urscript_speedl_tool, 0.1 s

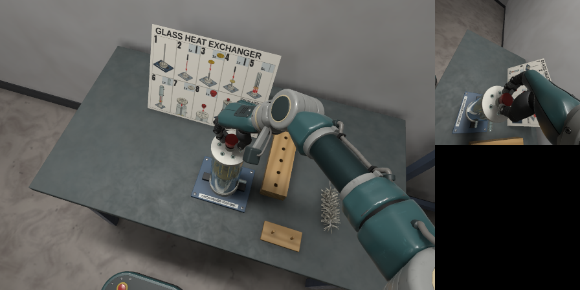R 57 603 322, 0 100 -1, -80 0 60, 24, tips 16 27 124, 23 64 125, 7 68 125, -10 42 56, -22 42 51. Base. Camera 918, 4 89 46, 100 -4 0

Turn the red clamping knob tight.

speedl(in_tool([-0.004, 0.005, 0.001, 0.02, 0.01, 1.06]), a=5)
rq_move(232)
set_thumb([0.000, 0.000, 0.000])
set_index([0.000, 0.000, 0.000])
set_middle([0.000, 0.000, 0.000])
set_ring([0.000, 0.000, 0.000])
set_little([0.000, 0.000, 0.000])
set_base([0.000, 0.000, 0.00])
